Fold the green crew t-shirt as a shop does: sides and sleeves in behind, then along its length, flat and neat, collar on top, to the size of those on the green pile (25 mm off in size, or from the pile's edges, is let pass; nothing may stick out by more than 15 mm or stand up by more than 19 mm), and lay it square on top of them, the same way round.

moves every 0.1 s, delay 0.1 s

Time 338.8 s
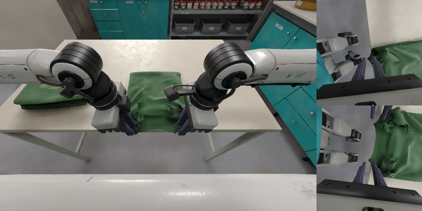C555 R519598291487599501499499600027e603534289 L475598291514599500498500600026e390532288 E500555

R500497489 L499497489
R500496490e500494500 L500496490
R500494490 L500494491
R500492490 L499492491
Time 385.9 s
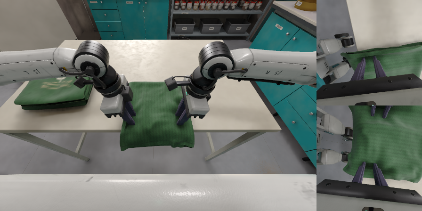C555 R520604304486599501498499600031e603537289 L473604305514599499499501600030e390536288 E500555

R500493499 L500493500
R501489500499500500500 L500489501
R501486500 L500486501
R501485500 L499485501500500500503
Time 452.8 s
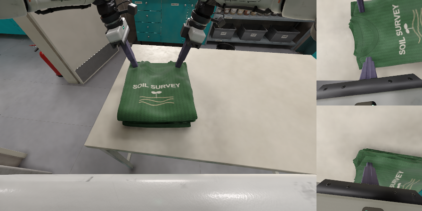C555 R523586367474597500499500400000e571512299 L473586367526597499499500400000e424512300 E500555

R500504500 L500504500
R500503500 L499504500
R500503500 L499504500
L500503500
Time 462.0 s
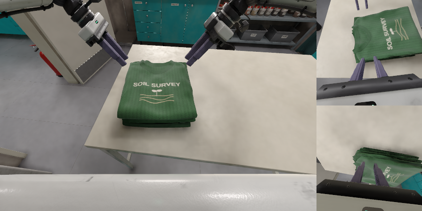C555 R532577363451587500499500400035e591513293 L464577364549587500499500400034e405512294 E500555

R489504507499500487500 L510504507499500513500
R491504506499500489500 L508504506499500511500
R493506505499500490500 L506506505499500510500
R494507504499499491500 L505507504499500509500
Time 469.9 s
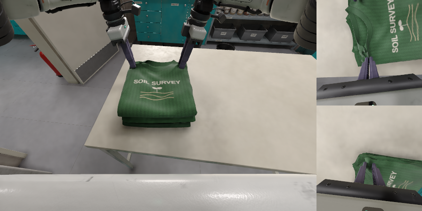C555 R527586368483598497499496400032e566515300 L470586368517598496499496400026e430513301 E500555

R500500504500500500510 L500499505500500500516
R500500505 L501499505
R500500506500500500510 L501500505500500500510
R499500506 L500501505
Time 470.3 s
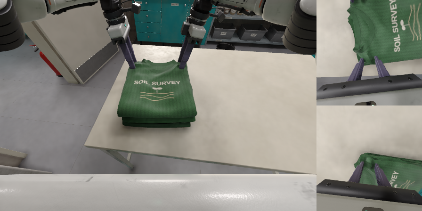C555 R527586370483598497499496400052e563517301 L470585370517598496499496400052e433515302 E500555

R500500506500500500504 L500500506501500500504
R500500506 L500500506
R500500505 L500500506500500500500
R500501505 L500500505
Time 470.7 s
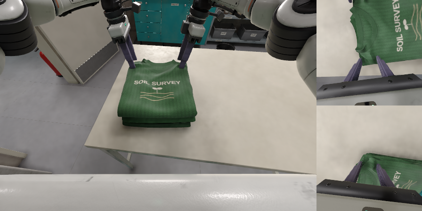C555 R527586372483598496499496400056e557521302 L470586372517598496499496400056e437518303 E500555

R500500504 L500500503
hold
L500500501
hold
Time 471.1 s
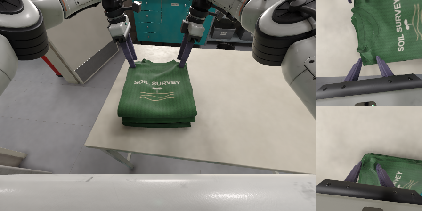C555 R527586373483598496499496400056e554523302 L470585373517598496499496400056e439520303 E500555

hold
R500498500 L500498500
R500496500501501500497 L500496500501500500497
R500493500 L500494501
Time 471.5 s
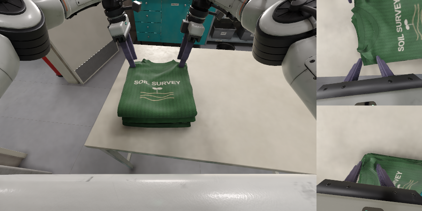C555 R527585373483598497499497400056e555521302 L470585373517598497499497400056e439519303 E500555

R499491501502500501494 L500492501502500499495
R498492502503500501500 L502493501503501499500
R498493502503500500489 L503493503503500500494
R496494505504500500500 L506494506504500499500
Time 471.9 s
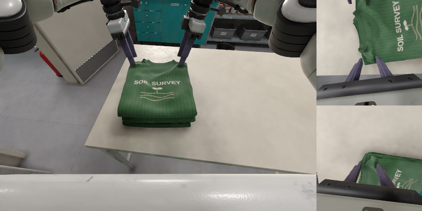C555 R526581374483598501498501400056e559517301 L471582374518598500499501400045e436516302 E500555

R493495508505500501483 L509495508505500499494
R491497509505500501500 L509496510505500499500
R491498509505500501495 L511498510505500499495
R491500510505500501500 L510500510505500499500
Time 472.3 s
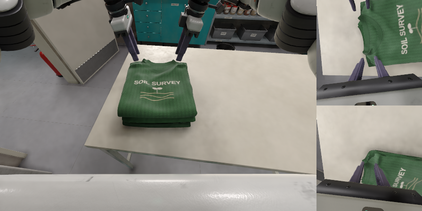C555 R523580378481598508498508400034e559515301 L475580378519598508499508400034e437514302 E500555

R491500510506500501496 L510501510506500499496
R492502509505499501500 L510502509505500499500
R494502508504500501500 L508502508504500499500
R494504505503500501500 L506504506503500499500
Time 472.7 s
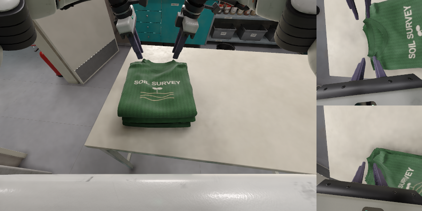C555 R519580382480597515499515401030e559515301 L479580382521597515499515401030e438514302 E500555

R497504503 L503504503
R499503502 L501503501501500500500
R499502501 L501502501
L500501501
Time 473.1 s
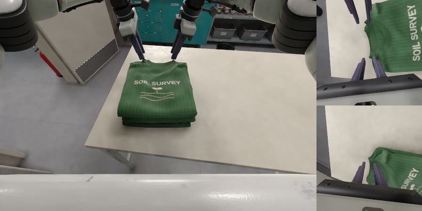C555 R518582382480597517499517401030e559516301 L480582383521596517499517402030e437515302 E500555

R500501500
hold
hold
R502499498500500500496 L499499498499500500496
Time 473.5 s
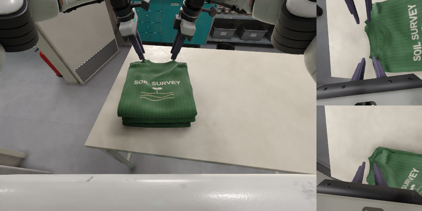C555 R518582383480597517499517401030e559516301 L480582383521596517499517402030e438515302 E500555

R503498496500500500489 L499498496499501501489
R504496494499500500500 L498496495498500501500
R505496492497500500481 L496496493497500501482
R506497490496500500500 L496497491496500500500
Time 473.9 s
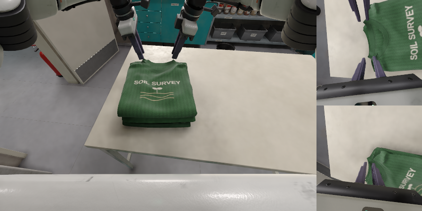C555 R520581381480597516499516401012e561514301 L479581381520597514499515401017e438514302 E500555

R507497489496500499497 L496497491496500500497
R507497489496500499500 L496497491496500501500
R506499489496500499500 L495498490496500501500
R506500488496500499500 L495500490496500501500
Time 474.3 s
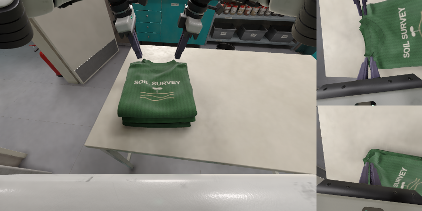C555 R523580375481598509499509400007e565512300 L477580376519598508498508400008e436513302 E500555

R506500487496500499494 L494500490497500501492
R506500488496500499500 L495500489497500501500
R505501488497500499500 L495501490496500501500
R504501490497500500500 L496502492
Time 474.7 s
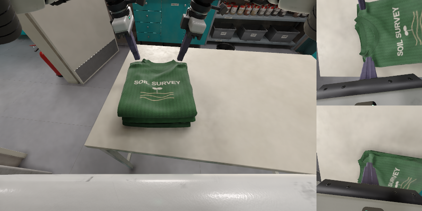C555 R525580370482598504499504400000e568510299 L475580372517598503498503400000e434512301 E500555

R504501493497500500500 L497502494498500500500
R503503495 L497502496498500500500
R502505496 L498504497
R501506498 L499506498499500500500
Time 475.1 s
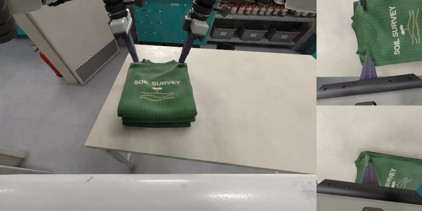C555 R527581367482598501499501400000e571510298 L474581370517598500498501400000e432511301 E500555

R501506499499500500500 L499506499
R501507500 L499506500
R500506501 L498506501
R500505502 L498506502
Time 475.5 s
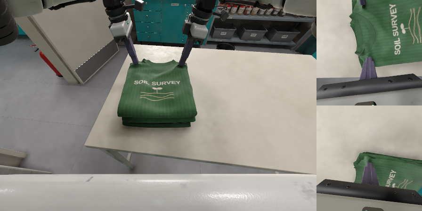C555 R527584367482598500499500400000e570511299 L473584370517598500498500400000e431513301 E500555

R500505503 L498505503
R500505503 L498504503
R500504503 L498504503
R500504504 L498505503
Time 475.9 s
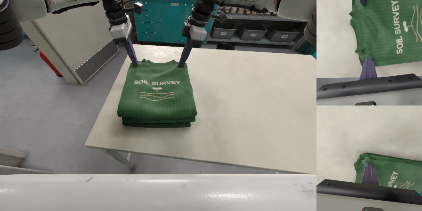C555 R527586368482598500499500400000e569513299 L472586371517598500498500400000e432515302 E500555

R500504504 L498504503
R500503504 L498503503
R501502503 L498502503
R501502503 L498502502
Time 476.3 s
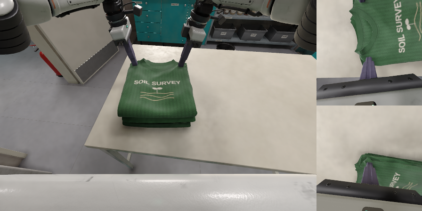C555 R527587370482598500499500400000e568515300 L471587373517598500498500400000e433516302 E500555

R500502503 L498502502
R500502504 L497501503
R500501504 L498501502
R500501503 L498501502
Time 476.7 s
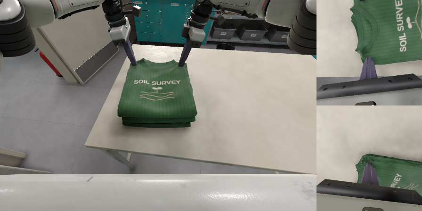C555 R527588371482598500499500400000e566517301 L470588373517598500498500400000e434518303 E500555

R501501503 L498501503
R501501504 L498501503
R500501503
R500501502 L499500501
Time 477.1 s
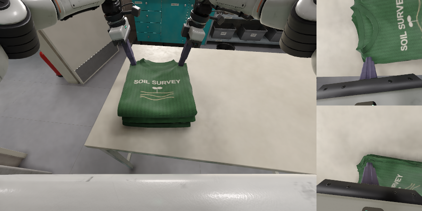C555 R527588372482598500499500400000e564518301 L469588374518598500498500400000e435519303 E500555

R500500502 L499500501
hold
hold
hold
R500499501 L500499500
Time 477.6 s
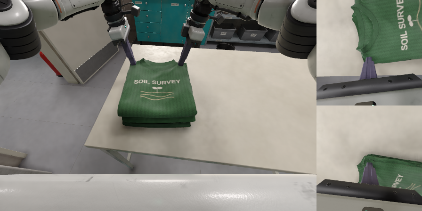C555 R527588373482598500499500400000e563519301 L469588375517598500498500400000e435519303 E500555

R500497501 L501497501500499501500
R500495501 L501494501
R500493500 L500493500500500500500
R500491500 L499491500
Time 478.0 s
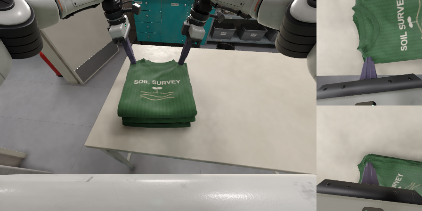C555 R527586373482598501499500400000e562518301 L469586375517599500499500400000e436518303 E500555

R500490500 L500490500
R500490500 L501490500
R500491500 L500491500
R500493500 L500493500
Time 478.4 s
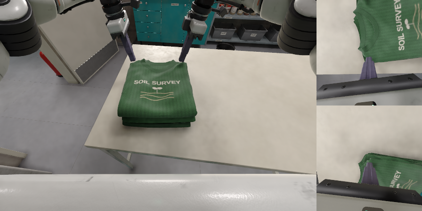C555 R528582373482598501499500400000e562516301 L469582375517599500499500400000e437517303 E500555

R500496500 L500495500
R500498500
hold
hold
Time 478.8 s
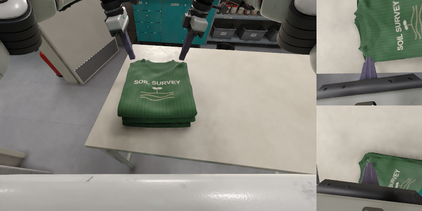C555 R527580373482598501499500400000e561516301 L469580375517599500499500400000e438517302 E500555

hold
R502501501500500499520 L500502501500500500514
R504501501500500499535 L500504501501500500526
R505503501 L500505501
R506505501501500500500 L499505502502500500500
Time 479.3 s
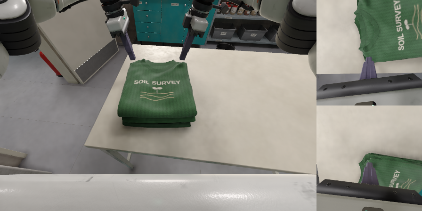C555 R529581374483599501499500400002e561516301 L469582375517599501499501400006e437517303 E500555

R505508502 L500507502
R504509502 L499508502501500500500
R502509501 L500509501
R501508500 L500508500
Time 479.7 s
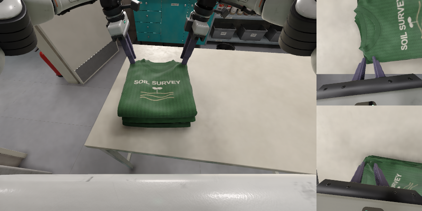C555 R531584374483599501499501400035e563517301 L469585376517599503499503400026e435517302 E500555

R500507500501500500500 L500507500
R500506500 L499506500
R500505500 L500505500
R500504500 L500504500
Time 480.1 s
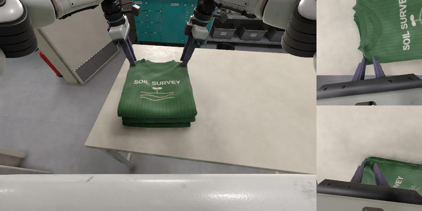C555 R531587374483599502499502400035e565518301 L469588376517599503499503400026e434518303 E500555

R500503500 L500503500
R500502500
L500501500
hold
hold
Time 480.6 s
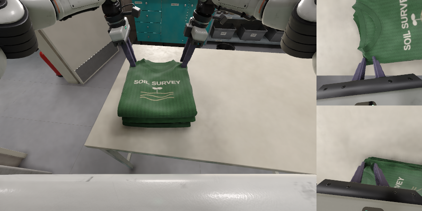C555 R531588374483599502499502400035e565518301 L469589376517599503499503400026e434518303 E500555

hold
R500501500 L500501500501500499500
R500501500499499501500
R500501500
R500502501500500500500 L500501501
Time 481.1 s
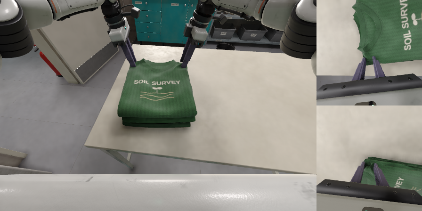C555 R531588374482598501500501400035e564519302 L469589376518598504499504400026e432518303 E500555

L500501500
R500501500500500500490 L500501500500500500493
R500501500500500500490
R500501500500500500490
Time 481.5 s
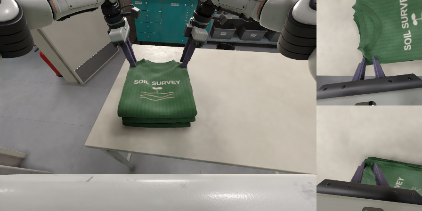C555 R531589374482598501499501400035e564519302 L469589376518598504499504400026e433518303 E500555

hold
hold
R500500501500500500504
R500500500500500500497 L500501500500500500496
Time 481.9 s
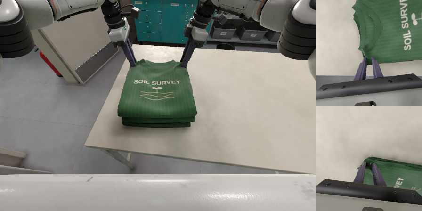C555 R531589374483598501499501400025e564519302 L469589376518598503499504400019e433518303 E500555

R500501498 L500501498
R500501497501500500490 L500500498500500500495
R500500497500500500490 L500500498
R501500497500500500490 L500501498500500500497
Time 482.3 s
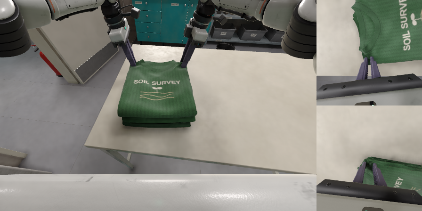C555 R531589373483598502500502400019e567518301 L469589375518598503499504400010e431517302 E500555

R500501497500500500490 L500501498
R500500497500500500497 L500501497500500500497
R500501497 L500501497
R500501497 L500501498
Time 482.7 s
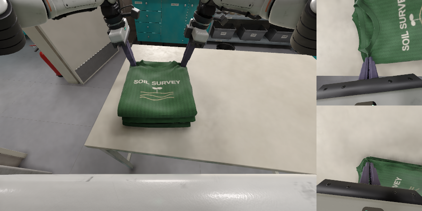C555 R531588372482598502499502400004e569516300 L469589374518598504499504400002e429516302 E500555

R500501496 L500501498
hold
R500501498
hold
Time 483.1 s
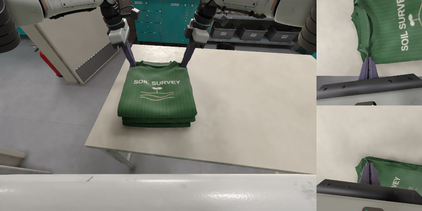C555 R531588371483598502499502400004e570515300 L469589373518598504499504400002e429515302 E500555

hold
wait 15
R500500500 L500499500
R500499500499501500500 L500497500
R500497500 L499496500500500501500
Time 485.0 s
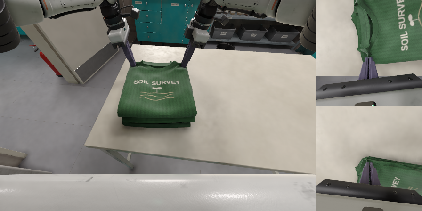C555 R531588370482598502499502400004e571515300 L469589373518598503499504400002e429515302 E500555

R500496501 L498495500
R501496502500500500495 L497496501
R501497502 L495497502
R501498503 L494498503
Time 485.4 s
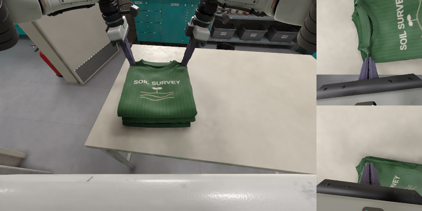C555 R531586371482598501498501400003e569515300 L468587373517598503499503400002e429515302 E500555

R502498504 L494498503
R502499504 L495500502
R502500503 L495500502
R501500503 L496500502
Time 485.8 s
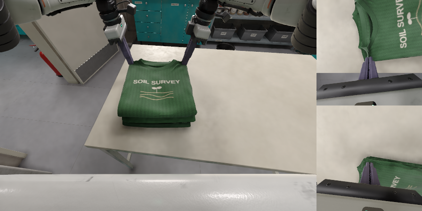C555 R532586372482598501499501400003e568516301 L466586375517598503499503400002e429515302 E500555

R501500502 L497500502
hold
hold
hold
hold
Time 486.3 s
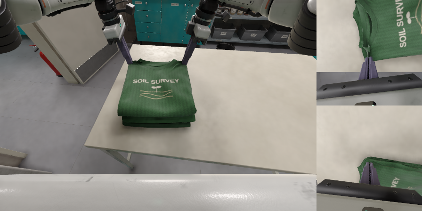C555 R532586373482598501499501400003e567517301 L465586375517598503499503400002e429516302 E500555

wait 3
R500501501501500499510 L500500500500500500510
R500501501501500499518 L500501501500500500518
R501501502501499499500 L500502502501500500500
R501502504501499500522 L500502504501500500520
R500502505502500500500 L500501505502500500500
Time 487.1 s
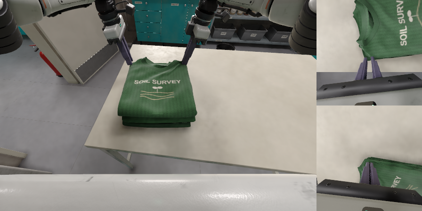C555 R532586374483599503499503400012e567517301 L465587376517598504499504400024e429516302 E500555

R499501506503500500500 L501501506503500500500
R499500507504500500500 L500500507504500500500
R499500507505500500500 L500500508505500500500
R500500508505500500500 L500500508505500500500
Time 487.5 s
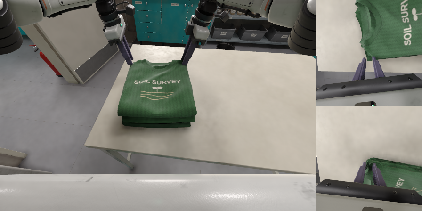C555 R532587377483598507499507400025e568516300 L465587378517598509499509400024e428516302 E500555

R501499508504500500500e502495498 L500499507504500500500e499495498
R500499507504500500500 L500499506504500500500
R499498505504500500500 L500498505504500500500
R500495503 L500496504
